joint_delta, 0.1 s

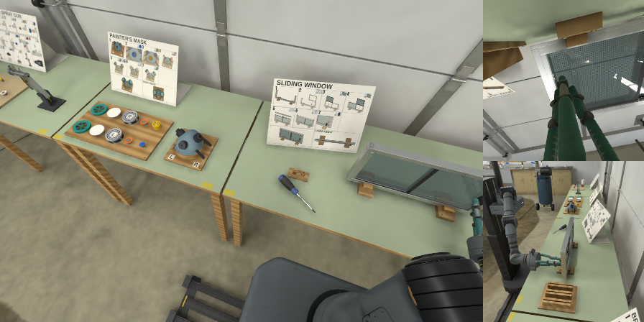R joints 47 19 107 50 84 95 -37, 620 -475 115, 100 -1 -1, 0 87 -50, 24. Torso joints 877. Base. Camera 7 194 880, 54 20 -82, 34 -94 0

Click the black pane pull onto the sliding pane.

R519473526436497486540476 B500500500
